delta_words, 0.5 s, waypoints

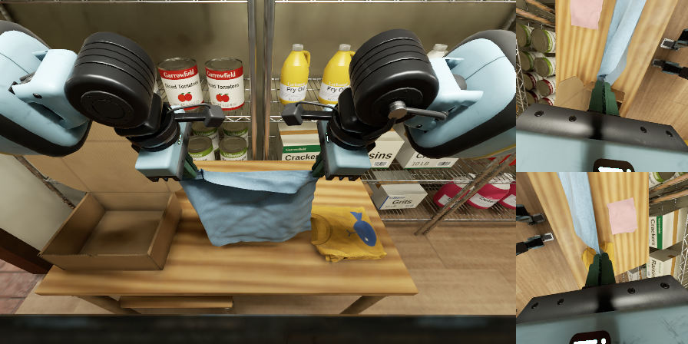R 121 271 286, -7 94 34, 0 -34 94, 2. L -135 273 287, 7 94 34, -1 34 -94, 2. Base. Head 0 44. Camera 1439, 0 69 72, 100 0 0

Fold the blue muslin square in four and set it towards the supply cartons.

R right 1 down 3 near 6 tipaway 0 close 2 L left 1 down 3 near 5 tipaway 0 open 1 B499500500 E500500
